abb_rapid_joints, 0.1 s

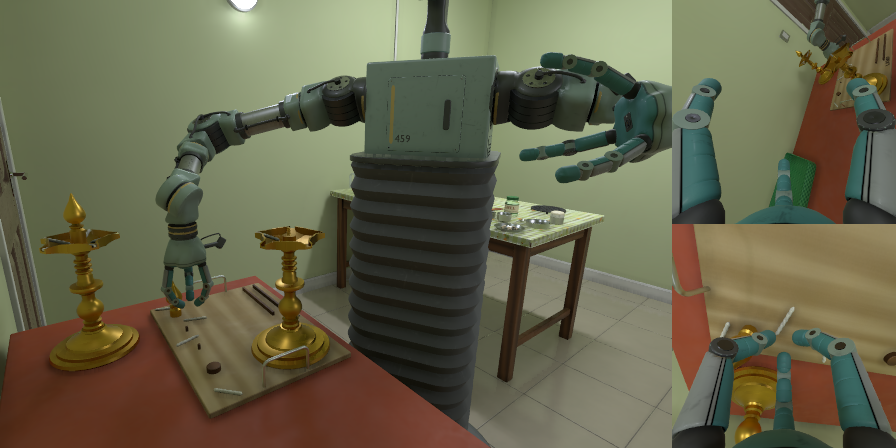R joints 50 72 -80 102 -130 78 148, 381 -446 68, 0 0 -100, 73 68 -1, 23, tips 0 -20 146, 17 10 146, -17 10 147. L joints 45 84 -48 118 -27 50 147, 411 224 453, 25 -96 -10, -88 -18 -43, 142, tips 0 82 147, 71 -41 147, -71 -41 147. Torso joints 468. Base. Camera 974 185 459, -88 -40 -25, -41 91 1
T_ROB_R: MoveAbsJ [50.4,72.0,-79.6,101.7,-130.5,78.1,147.7], vmax, fine, tool0;
T_ROB_R: g_MoveTo 23.4;
T_ROB_R: Set_thumb [0.0,-19.5,146.5];
T_ROB_R: Set_index [17.1,9.8,146.4];
T_ROB_R: Set_middle [-17.2,9.9,146.6];
T_ROB_L: MoveAbsJ [45.2,83.6,-48.1,118.3,-26.9,49.9,147.1], vmax, fine, tool0;
T_ROB_L: g_MoveTo 142.1;
T_ROB_L: Set_thumb [0.0,82.0,146.6];
T_ROB_L: Set_index [71.1,-41.0,146.5];
T_ROB_L: Set_middle [-71.1,-41.0,146.5];
Set_torso [467.8];
Set_base [0.0,0.0,0.0];

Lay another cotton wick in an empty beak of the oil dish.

T_ROB_R: MoveAbsJ [48.9,70.9,-79.7,99.8,-130.6,76.1,148.0], vmax, fine, tool0;
T_ROB_R: g_MoveTo 23.8;
T_ROB_R: Set_index [17.4,10.1,146.6];
T_ROB_R: Set_middle [-17.5,10.1,146.7];
Set_base [0.1,0.1,0.0];
